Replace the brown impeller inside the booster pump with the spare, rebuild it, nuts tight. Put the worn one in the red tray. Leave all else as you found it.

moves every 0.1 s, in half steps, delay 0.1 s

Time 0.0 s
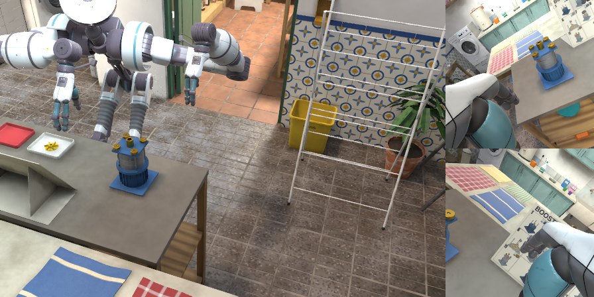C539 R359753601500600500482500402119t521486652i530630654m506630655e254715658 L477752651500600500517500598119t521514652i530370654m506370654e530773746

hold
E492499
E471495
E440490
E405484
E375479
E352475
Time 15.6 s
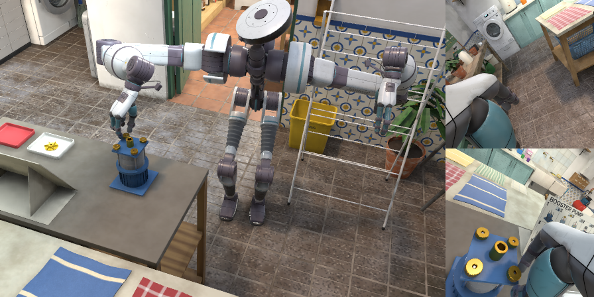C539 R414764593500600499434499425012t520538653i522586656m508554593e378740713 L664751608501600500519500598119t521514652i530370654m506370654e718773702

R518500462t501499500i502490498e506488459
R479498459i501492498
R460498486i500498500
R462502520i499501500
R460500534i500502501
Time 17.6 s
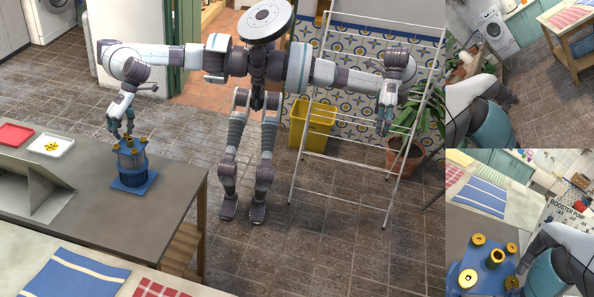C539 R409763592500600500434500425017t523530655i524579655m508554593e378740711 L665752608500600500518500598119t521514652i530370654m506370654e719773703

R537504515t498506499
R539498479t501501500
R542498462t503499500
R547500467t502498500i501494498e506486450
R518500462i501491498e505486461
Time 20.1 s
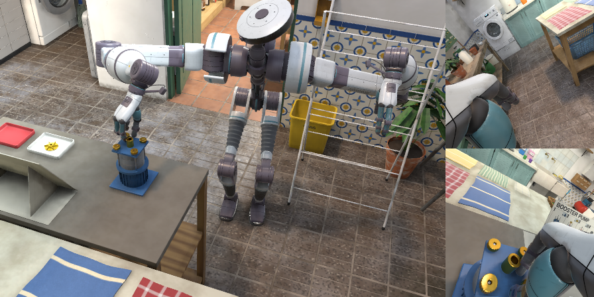C539 R417763586500600500434500425008t522537653i524576655m508554593e379738704 L665752608500600500518500598119t521514652i530370654m506370654e719772703

R461502530i499503501
R452502535t495502499
R464502538t489505499
R496504547t488512498
R527504531t494511498
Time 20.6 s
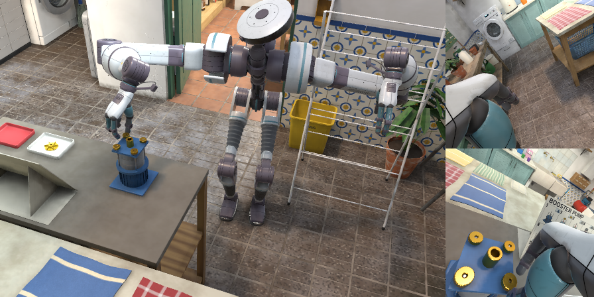C539 R409763593500600500434500425013t521534654i523578655m508554593e378740712 L664752608500600500518500598119t521514652i530370654m506370654e719773702

R540500495t500502500
R540498468t503499500
R548500465i501496499
R533500467i501492498
R497498459t501499500i502491498e504490464 Le500498500
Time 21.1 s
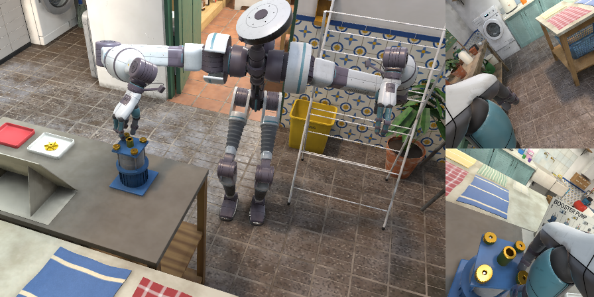C539 R418764590500600500434500425011t521538653i523584656m508554593e378739708 L664752608501600500518500598119t521514652i530370654m506370654e718773702

R468498469i500497499e501496489
R462500502i499500500e498500523
R461502530i500501500
R452502535t495502500
R464504538t490506499i500501500
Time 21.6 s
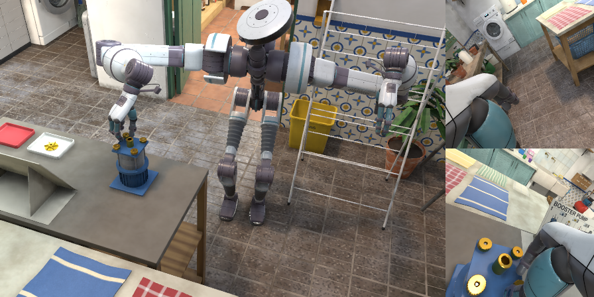C539 R412763589500600500435500424016t530530654i523578655m508554593e378739707 L665752608500600500518500598119t521514652i530370654m506370654e719773702

R496504545t489512498
R527504531t495511497
R539500497t500502499
R539498470t503499500
R548500465t503497501
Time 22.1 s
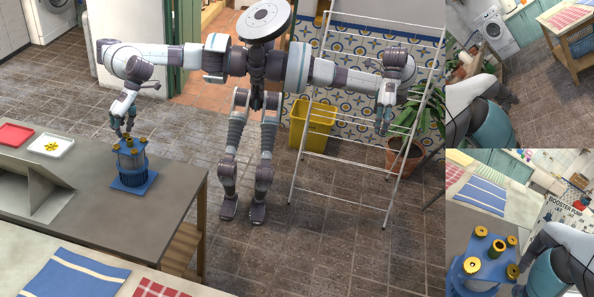C539 R413764594500600499434499425010t519540652i522585656m508554593e378740714 L664751608501600500519500598119t521514652i530370654m506370654e718773702

R534502465i501492499
R497500459i501491499
R466498468i500497500e503494488
R461500503
R461500530i500502500
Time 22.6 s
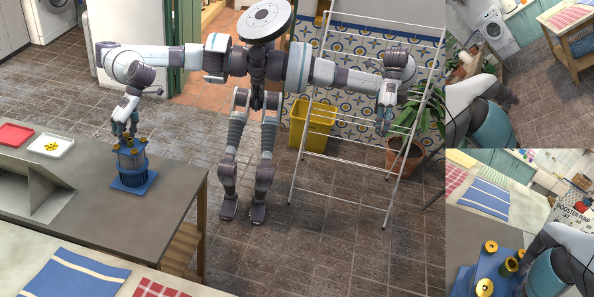C539 R415764586500600500435500424010t523536654i523577655m508554593e379739704 L664752608500600500518500598119t521514652i530370654m506370654e719773702

R454502536
R463502536t492506499
R497504543t494512498
R530504530
R542500496t501501499
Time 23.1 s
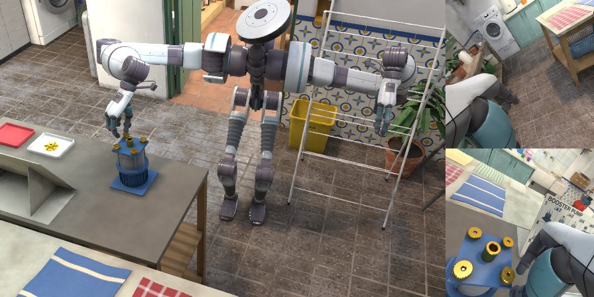C539 R410764595500600500434500425009t520538653i524579655m508554593e378740714 L663751608501600500519500598119t521514652i530370654m506370654e718773703

R541498471t502499500
R547500467i501495499
R532502466i501491499
R496500458i501491498e506490465 Le501500498
R465498470i500497499
